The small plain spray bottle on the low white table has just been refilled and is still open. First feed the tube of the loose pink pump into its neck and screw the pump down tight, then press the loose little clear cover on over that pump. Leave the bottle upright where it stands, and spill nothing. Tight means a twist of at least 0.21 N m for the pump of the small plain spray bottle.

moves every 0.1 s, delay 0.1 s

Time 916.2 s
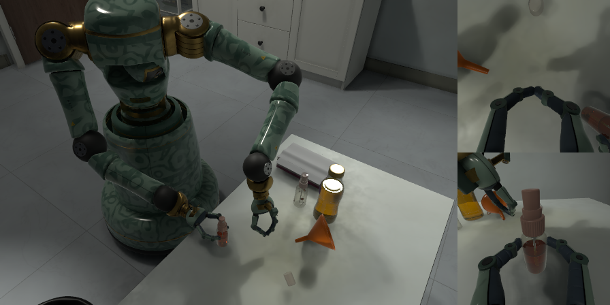C540 R492674380585514449448500414025t500483596i500518596e404645429 L519668378514590460406500467000t500505593i500497593e534601449

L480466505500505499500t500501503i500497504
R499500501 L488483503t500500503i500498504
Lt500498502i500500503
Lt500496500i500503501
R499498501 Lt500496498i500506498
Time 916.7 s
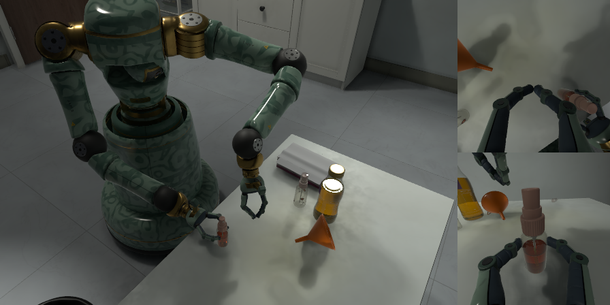C540 R492674380585514449448500414025t500483596i500518596e404645428 L513658379513590459404501472000t500505597i500495597e535597450

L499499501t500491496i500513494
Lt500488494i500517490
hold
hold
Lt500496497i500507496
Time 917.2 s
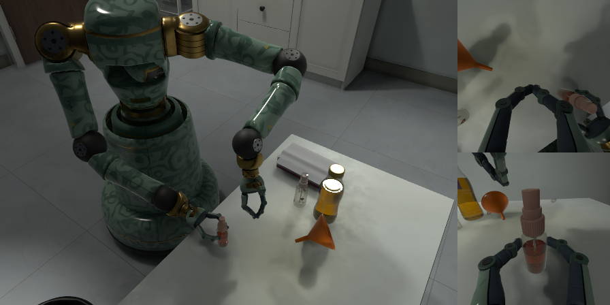C540 R492674380585514449448500414025t500483596i500518596e404645429 L513658379512590459404501472000t500502596i500496597e535597450

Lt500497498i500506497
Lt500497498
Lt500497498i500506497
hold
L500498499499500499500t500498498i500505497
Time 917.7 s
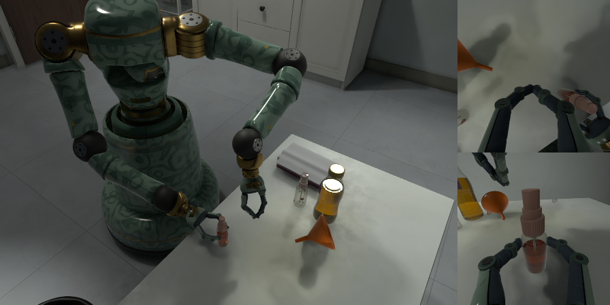C540 R492674380585514449448500414025t500483596i500518596e403645429 L513658379512590459404501472000t500504596i500496597e535597450

L502497494497499499500t500506500i500495500
L506497486494498498500t500519501i500482501
L511496476490497496500t500524501i500475501
L516495467486496494500t500519500
L520495463484496494500
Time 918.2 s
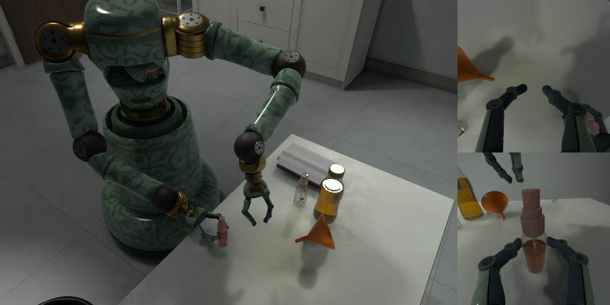C540 R492674380585514449448500414025t500483596i500518596e404645429 L517656371518584449405502469034t500524597i500479598e533599447

L521496462483495494500t500503499i500495499
L522497462483495494500
L522498462483495494500e483524484
L522499463484495493500t500499500i500501500e479529484
L520501469486496494500e477527483
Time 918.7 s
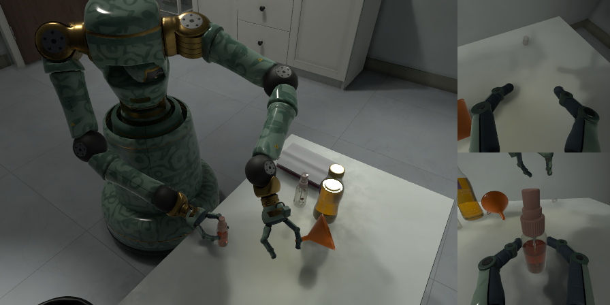C540 R492674380585514449448500414025t500483596i500518596e404645429 L529655349532562428408501460047t500529596i500471597e526609438

L514501478490497496500e480520486
L508500487493498498500e485513490
L503499495e492507495
L500499500499500499500
hold
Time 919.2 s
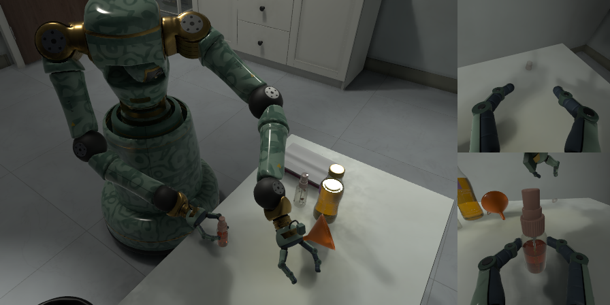C540 R492674380585514449448500414025t500483596i500518596e404645429 L535656341538550422410500456045t500528596i500472597e520615435

hold
hold
hold
hold
L499497500
hold
